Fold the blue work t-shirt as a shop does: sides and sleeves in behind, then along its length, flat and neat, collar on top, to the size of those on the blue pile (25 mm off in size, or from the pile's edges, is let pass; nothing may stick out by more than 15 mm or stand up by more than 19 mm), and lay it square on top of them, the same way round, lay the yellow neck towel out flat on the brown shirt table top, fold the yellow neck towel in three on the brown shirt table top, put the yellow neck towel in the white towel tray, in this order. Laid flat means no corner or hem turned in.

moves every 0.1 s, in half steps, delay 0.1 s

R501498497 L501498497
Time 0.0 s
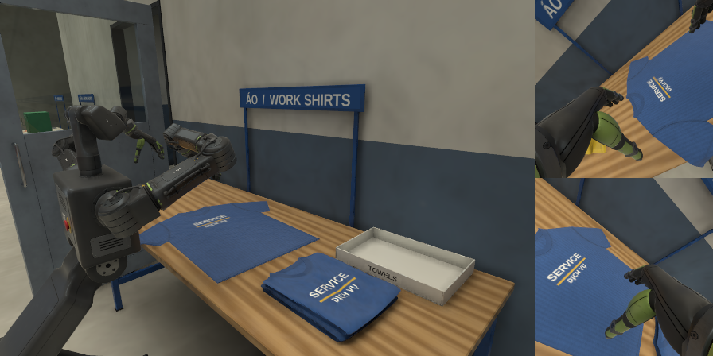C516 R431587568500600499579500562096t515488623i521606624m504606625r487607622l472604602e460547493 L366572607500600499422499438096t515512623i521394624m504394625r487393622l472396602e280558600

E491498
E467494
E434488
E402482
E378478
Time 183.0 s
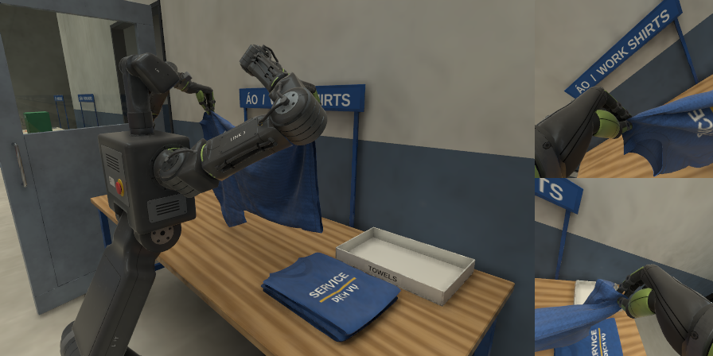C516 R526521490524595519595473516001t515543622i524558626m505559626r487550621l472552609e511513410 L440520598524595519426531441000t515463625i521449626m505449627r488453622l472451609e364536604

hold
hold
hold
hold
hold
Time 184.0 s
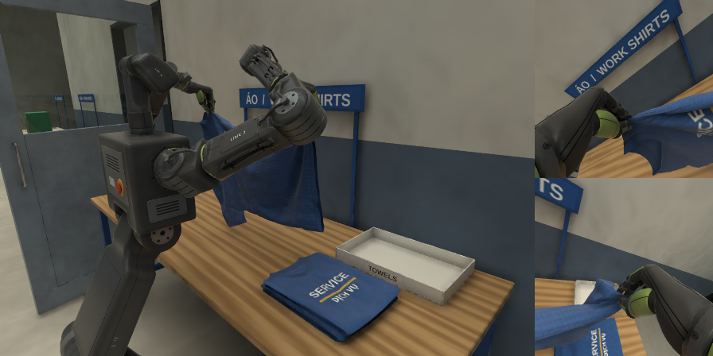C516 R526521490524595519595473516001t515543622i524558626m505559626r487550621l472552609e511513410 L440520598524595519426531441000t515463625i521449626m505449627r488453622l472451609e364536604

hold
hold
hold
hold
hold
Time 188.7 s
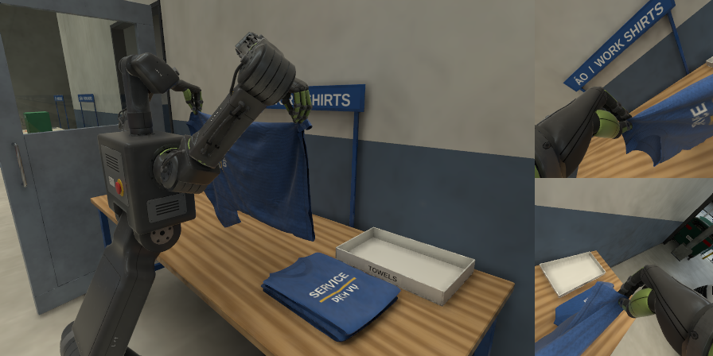C516 R517520477510599509592494462001t512543623i520558626m504559626r487550621l472552609e496493410 L427519590517597514424522439000t515463626i521449626m505449627r488453622l472451609e354530600

R468498470493482502500e489512468 L464498474496500505500e476492489
R470498471496482502500e489512468 L466498475e479494491
R473498476496484502500e491510473 L472496478498500503500e487496494
R481500482497490500500e494508482 L478496483
R489500488499494502500 L486498489
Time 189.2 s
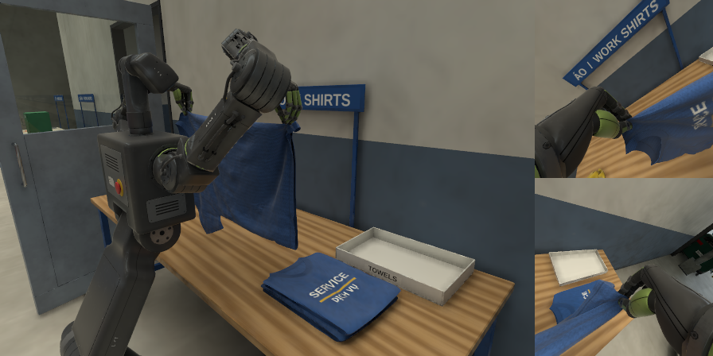C516 R509520470507600506597494478001t512542623i520558626m504558626r487550621l472552609e493496401 L418519584514598511423518438000t515463626i521449626m505449627r488453622l472451609e349529598

R495498496499496502500 L494498495
hold
R500500500
hold
hold
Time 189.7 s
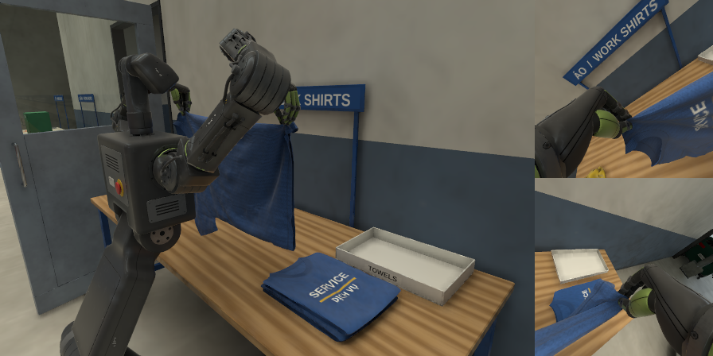C516 R508520469507600505598494480001t512542623i520558626m504558626r487550621l472552609e493497400 L417519583514598511423518438000t515463626i521449626m505449627r488453622l472451609e348529598

hold
R500498497
hold
hold
hold
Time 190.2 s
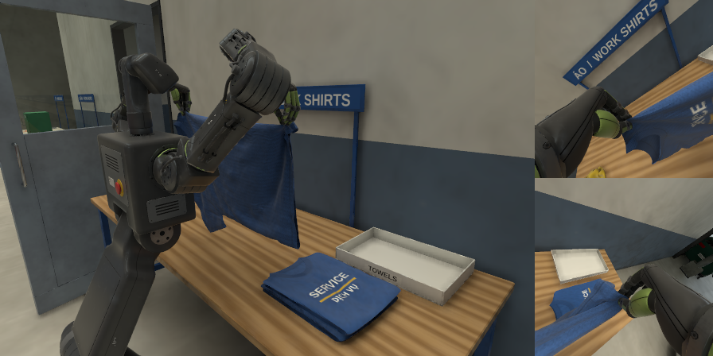C516 R508520469507600505598494480001t512542623i520558626m504558626r487550621l472552609e493497400 L417519583514598511423518438000t515463626i521449626m505449627r488453622l472451609e348529598

hold
hold
hold
hold
hold
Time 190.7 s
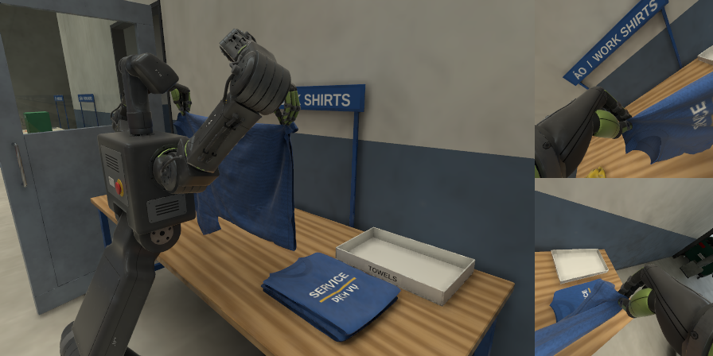C516 R508520469507600505598494480001t512542623i520558626m504558626r487550621l472552609e493497400 L417519583514598511423518438000t515463626i521449626m505449627r488453622l472451609e348529598

hold
hold
hold
hold
hold
